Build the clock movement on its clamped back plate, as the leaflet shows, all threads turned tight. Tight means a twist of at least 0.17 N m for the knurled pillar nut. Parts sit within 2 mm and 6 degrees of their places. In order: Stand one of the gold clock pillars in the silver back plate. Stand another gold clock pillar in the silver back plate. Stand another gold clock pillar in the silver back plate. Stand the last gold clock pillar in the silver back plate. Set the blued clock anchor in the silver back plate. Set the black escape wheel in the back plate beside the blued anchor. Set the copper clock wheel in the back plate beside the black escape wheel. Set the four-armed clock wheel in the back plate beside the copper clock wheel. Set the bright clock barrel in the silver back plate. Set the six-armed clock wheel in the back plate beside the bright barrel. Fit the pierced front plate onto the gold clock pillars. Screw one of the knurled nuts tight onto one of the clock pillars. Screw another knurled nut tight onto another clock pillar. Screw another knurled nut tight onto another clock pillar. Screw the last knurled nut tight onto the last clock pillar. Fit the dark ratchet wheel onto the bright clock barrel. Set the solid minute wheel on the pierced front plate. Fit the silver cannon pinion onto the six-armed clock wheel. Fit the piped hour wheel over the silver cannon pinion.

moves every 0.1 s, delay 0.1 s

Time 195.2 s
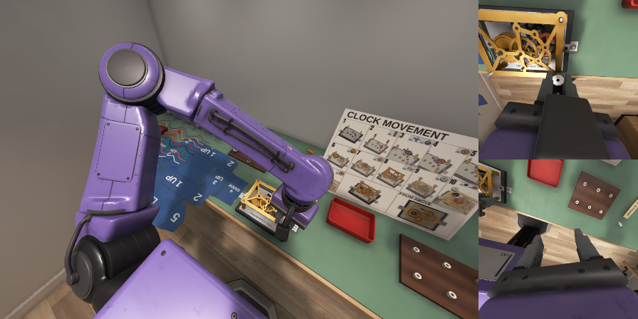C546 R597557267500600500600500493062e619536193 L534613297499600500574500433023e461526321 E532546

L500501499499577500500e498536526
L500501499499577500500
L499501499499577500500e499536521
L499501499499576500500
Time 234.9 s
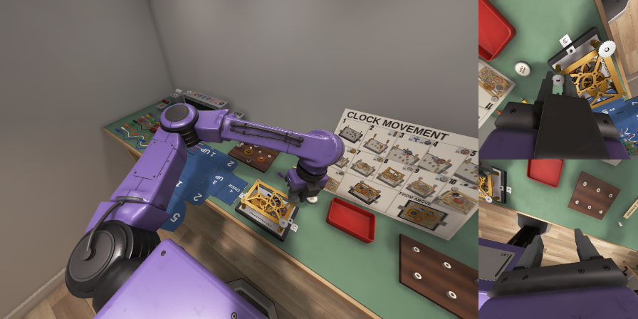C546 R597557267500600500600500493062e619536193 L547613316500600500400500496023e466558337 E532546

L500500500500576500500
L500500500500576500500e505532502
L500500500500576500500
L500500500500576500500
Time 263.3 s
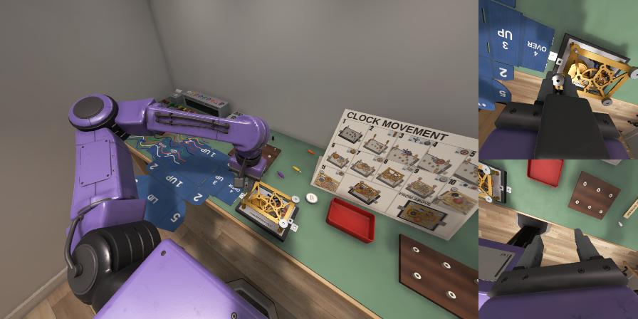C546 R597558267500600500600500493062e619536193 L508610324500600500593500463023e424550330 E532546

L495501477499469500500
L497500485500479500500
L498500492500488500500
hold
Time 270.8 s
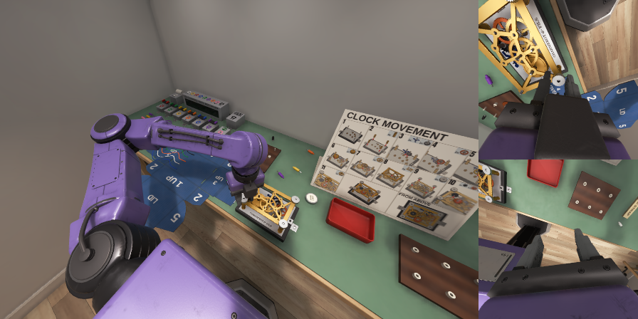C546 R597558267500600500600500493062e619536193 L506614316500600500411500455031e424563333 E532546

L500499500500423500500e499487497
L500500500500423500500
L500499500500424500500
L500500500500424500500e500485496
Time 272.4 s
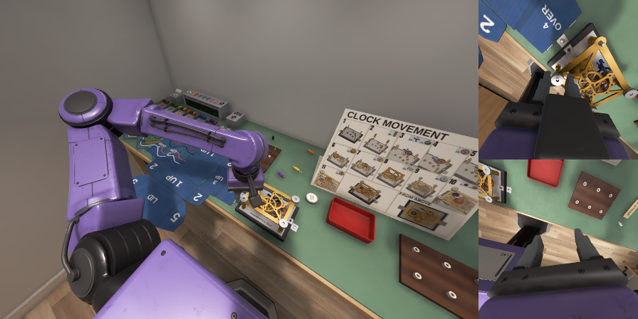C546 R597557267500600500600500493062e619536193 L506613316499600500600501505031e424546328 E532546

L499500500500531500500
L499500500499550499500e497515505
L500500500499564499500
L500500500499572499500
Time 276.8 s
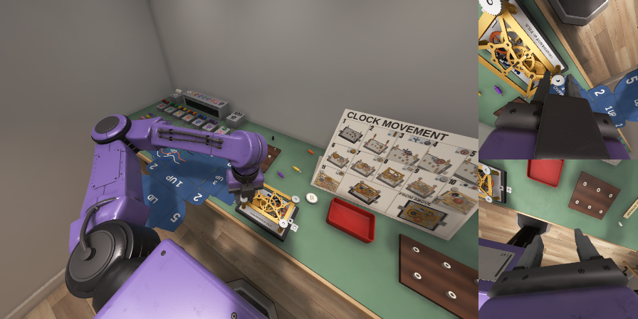C546 R597557267500600500600500493062e619536193 L506614316500600500404500473031e424564333 E532546

L500500500500424500500e499487497
L500499500500424500500
L500499500500424500500
L500499500500423500500e500485496
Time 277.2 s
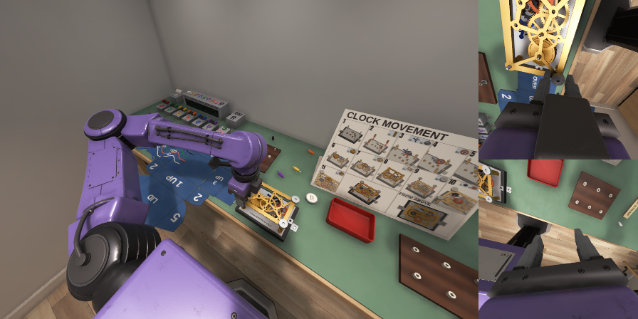C546 R597557267500600500600500493062e619536193 L506614316500600500449500414031e423559332 E532546

L500500500500423500500
L500500500500424500500
L500500500499424500500e500485495
L500500500499424500500
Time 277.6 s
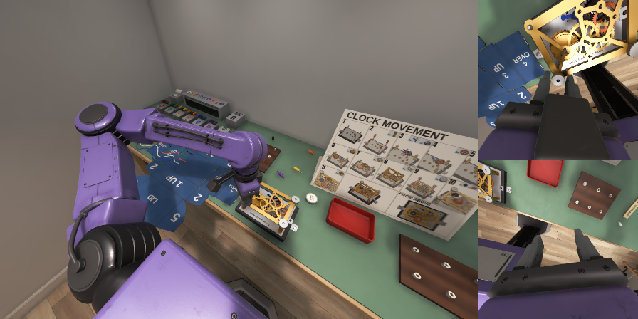C546 R597558267500600500600500493062e619536193 L506614316500600500544500410031e423554331 E532546

L500500500500425500500e500487495
L500500500500433500500
L500500499500445500500
L500499500500465500500
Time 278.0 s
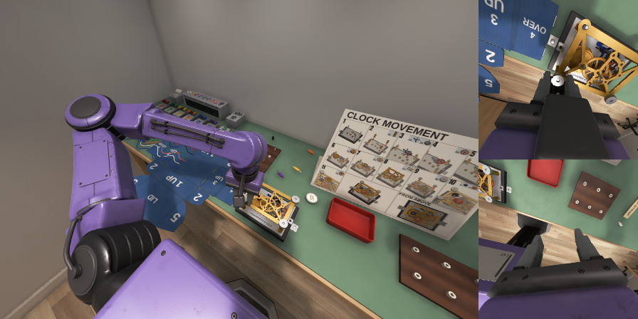C546 R597557267500600500600500493062e619536193 L506614316500600500597500474031e423549329 E532546

L499500500500482500500
hold
L500500500
hold
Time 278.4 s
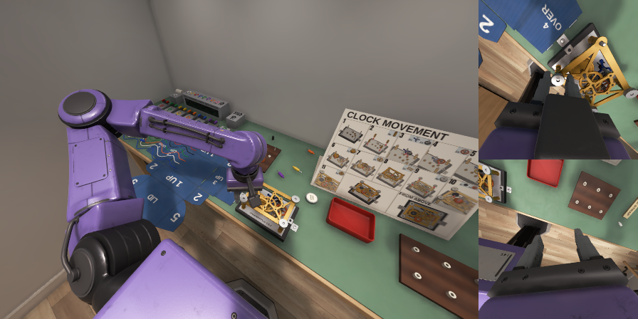C546 R597557267500600500600500493062e619536193 L506614316500600500600500505031e423546328 E532546

hold
L500500500500515500469
L500500500500531500500e499509504
L500500500500551500500
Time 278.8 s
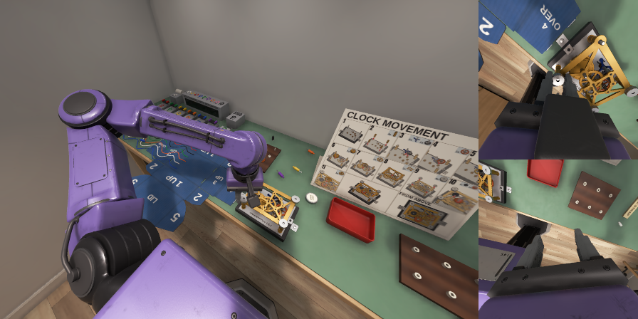C546 R597557267500600500600500493062e619536193 L506613316500600500600500502024e423546328 E532546

L500500500500564500500e499517507
L500500500500572500500
L500500500500575500500
L500500500500576500500e499518506
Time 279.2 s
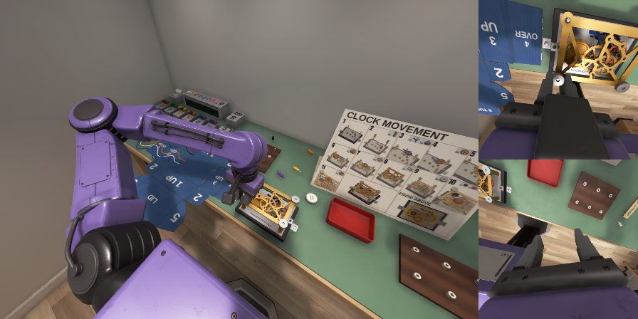C546 R597557267500600500600500493062e619536193 L506614316500600500574500432023e423551330 E532546

L500500500500576500500
L500500500500576500500
L500500500500576500500e500517505
L500500500500576500500
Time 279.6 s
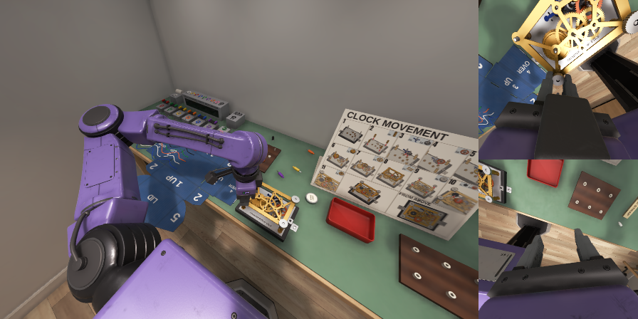C546 R597557267500600500600500493062e619536193 L506614316500600500506500400023e423556331 E532546

L500500500500576500500
L500500500500577500500
L500500500500577500500e501514503
L499500500500577500500
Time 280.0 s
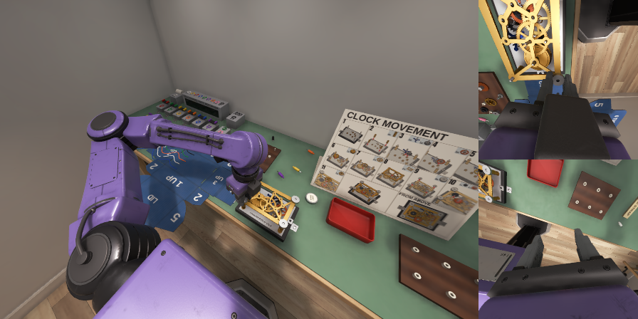C546 R597557267500600500600500493062e619536193 L506614316500600500427500431023e424561333 E532546

L499500500500576500500e499518503
L499500500500576500500
L499500500500576500500
L500500500500576500500e503515502
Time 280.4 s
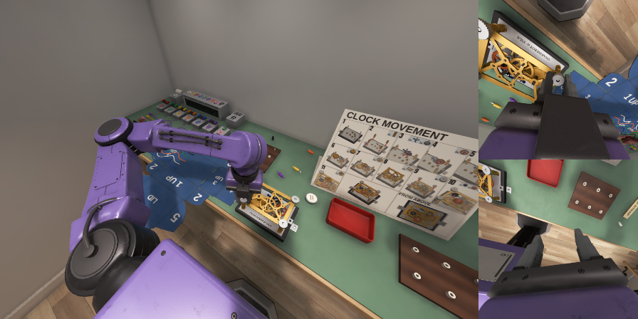C546 R597558267500600500600500493062e619536193 L506614316500600500403500523023e424567334 E532546

L500500500500577500500
L500499500500577500500e503518503
L500499500500576500500
L500499500500576500500
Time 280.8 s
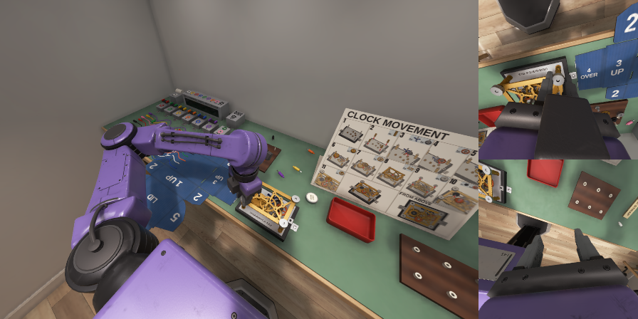C546 R597557267500600500600500493062e619536193 L506614316500600500456500590023e425571334 E532546

L500499500500576500500e505517501
L500499500500577500500
L500499500500575500500
L500499500500567500500e504518501
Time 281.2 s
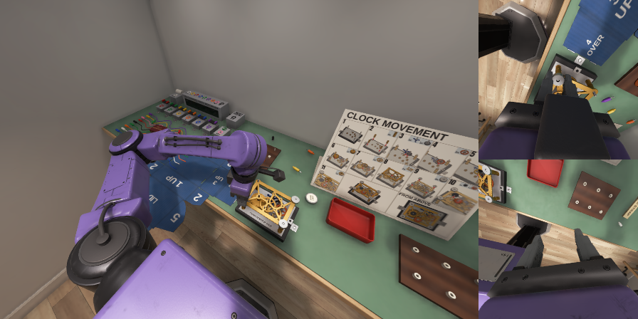C546 R597558267500600500600500493062e619536193 L506614316500600500541500591023e426577335 E532546

L500499500500552500510
L500499500500521500508
L500500499500488500500
L500500500500457500500
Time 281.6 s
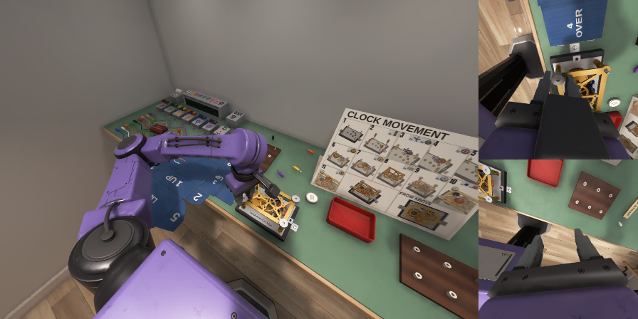C546 R597557267500600500600500493062e619536193 L506613316500600500581500559031e427581335 E532546

L500500500500438500500e496484499
L500500500500428500500
Re501497499 L500500500500425500500e495484499
L499501500500424500500
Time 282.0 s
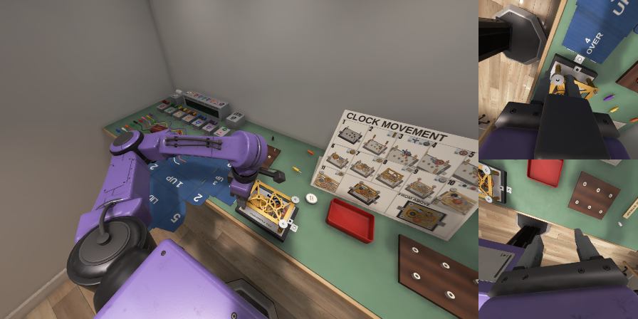C546 R597558267500600500600500493062e620537193 L506615316500600500524500597031e426578335 E532546

L500500500500424500500
L500499500500424500500e497484498
L500499500500424500500
L500500500500423500500e497487498
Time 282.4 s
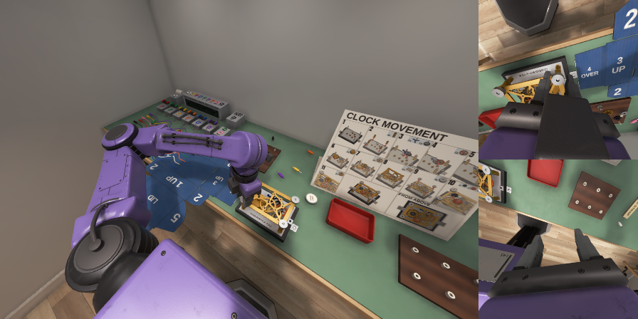C546 R597558267500600500600500493062e619536193 L506614316500600500441500581031e425571334 E532546

L500499500500423500500
L500500500500423500500
L500500499500424500500e499485497
L500500500500424500500
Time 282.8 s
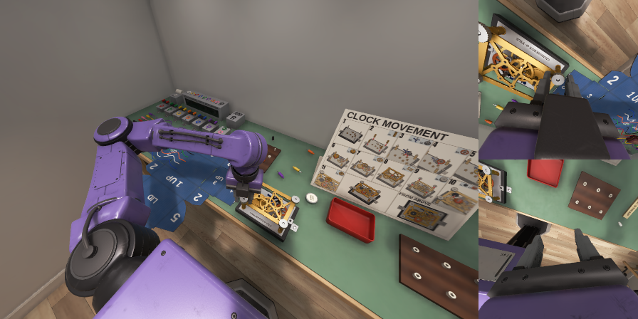C546 R597557267500600500600500493062e619536193 L506614316500600500400500506031e424566333 E532546

L500500500500424500500e499487497
L499500500500424500500
L499500500500424500500e498488497
L500499500500424500500
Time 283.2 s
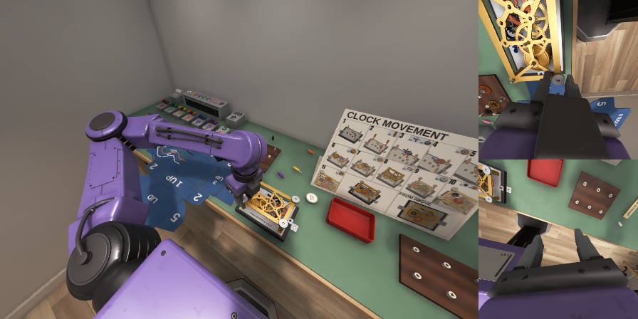C546 R597557267500600500600500493062e619536193 L506614316500600500432500427031e423561332 E532546

L500499500500424500500
L500499500500424500500e501486496
L500500500500423500500
L500500500500423500500
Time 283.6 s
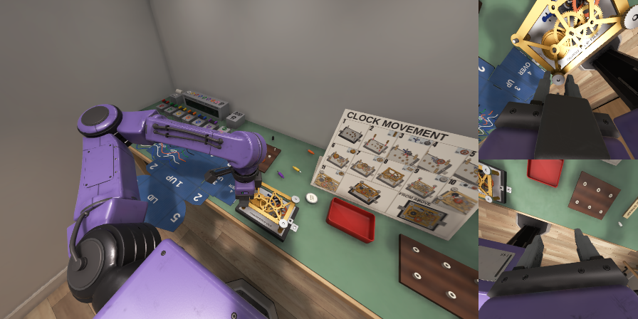C546 R597557267500600500600500493062e619536193 L506614316500600500501500400031e423556331 E532546

L500500500500423500500e501486496
L500500500499424500500
L500500499499426500500
L500500500500434500500e501486495
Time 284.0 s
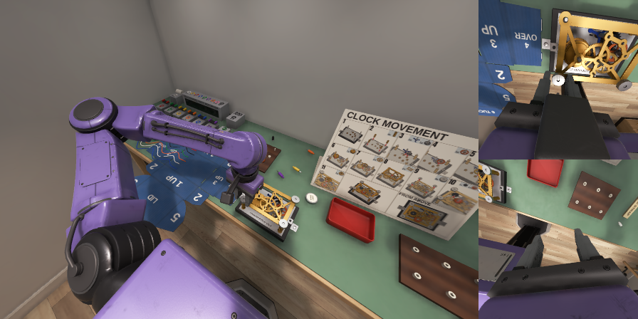C546 R597557267500600500600500493062e619536193 L506614316500600500584500446031e423551330 E532546

L500499500500445500500
L500499500500465500500
L500500500500482500500
L500500500
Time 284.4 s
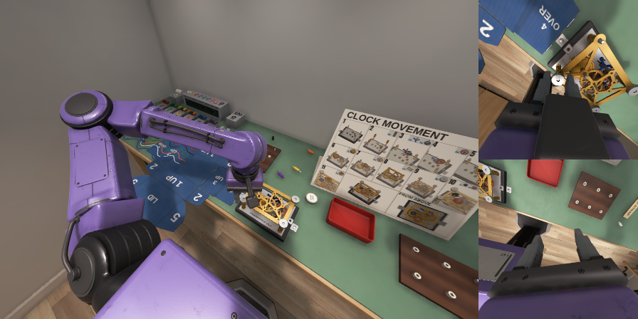C546 R597557267500600500600500493062e619536193 L506614316500600500600500499031e423547328 E532546

hold
hold
hold
L500500500500515500469
L500500500500531500500
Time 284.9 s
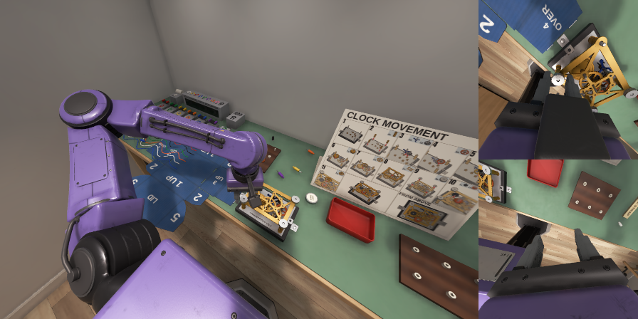C546 R597557267500600500600500493062e619536193 L506614316500600500600500505031e424546328 E532546

L500500500500550500500e499513505
L500500500500563500500
L500500500500572500500e499519507
L500500500500575500500
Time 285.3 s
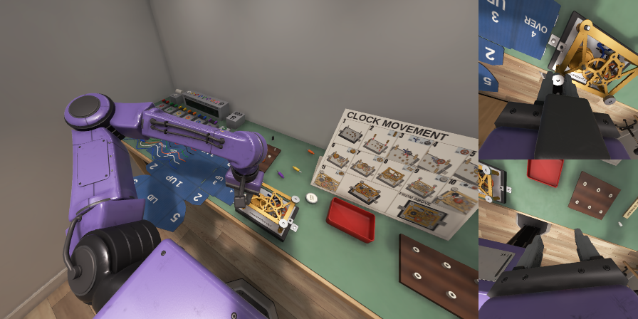C546 R597557267500600500600500493062e619536193 L506614316500600500591500459023e423549329 E532546

L500500500500576500500
L500500500500576500500e500516505
L500500500500577500500
L500500500500577500500
